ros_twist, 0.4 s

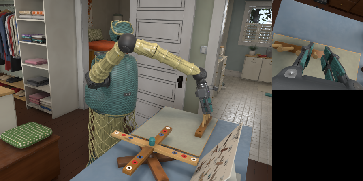R 767 238 156, 32 14 -94, 41 -91 0, 34. Base. Camera 1556 -834 669, -79 53 -31, 54 84 5

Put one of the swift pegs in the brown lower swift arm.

twist: {linear: {x: 0.000, y: -0.001, z: -0.107}, angular: {x: 0.02, y: -0.01, z: 0.04}}
gripper: {position: 0.034}
cmd_vel: {linear: {x: 0.000, y: 0.000}, angular: {z: 0.000}}
